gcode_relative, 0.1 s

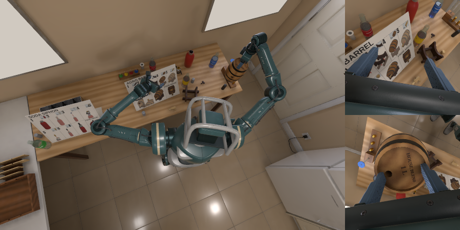R 505 -352 485, -1 -1 -100, -79 61 0, 69. L 451 210 379, 62 -44 -65, -57 -82 0, 91. Base. Camera -95 210 1380, 29 -9 -95, -7 -99 7

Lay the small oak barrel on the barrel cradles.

T1 G91 G1 X0.0 Y0.0 Z0.0 A0.0 B0.0 C0.0 S73.7
M100 (base) 1.0 -4.6 -0.8
